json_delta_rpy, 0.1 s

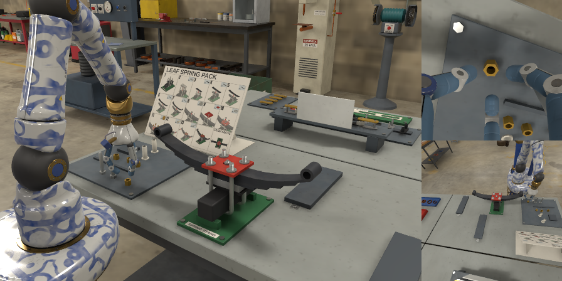R 370 111 923, -1 0 -100, 18 98 0, 38, tips 0 -27 147, 23 14 147, -23 14 147. Base. Camera -306 -750 1441, 73 57 -38, 61 -79 -2

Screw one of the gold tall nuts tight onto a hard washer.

{"arm": {"position": {"x": 0.1, "y": -0.5, "z": -7.4}, "rotation": {"roll": -0.2, "pitch": -0.1, "yaw": -0.4}}}
